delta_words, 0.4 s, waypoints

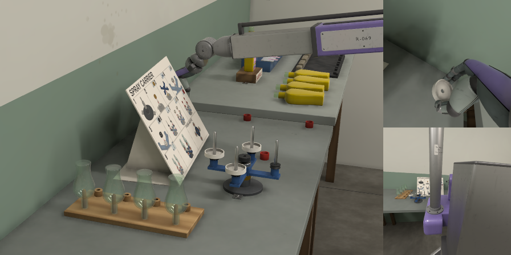R -44 649 2134, 0 100 -1, -89 0 46, 46, tips 15 14 122, 24 76 123, 6 75 123, -8 29 69, -16 30 59. Base. Camera 720, 1 33 94, 100 -2 0

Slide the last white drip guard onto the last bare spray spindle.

R right 23 up 85 near 51 tipaway 0 close 14t501516497i499491499m500490498r500499495l500501497 B500500500
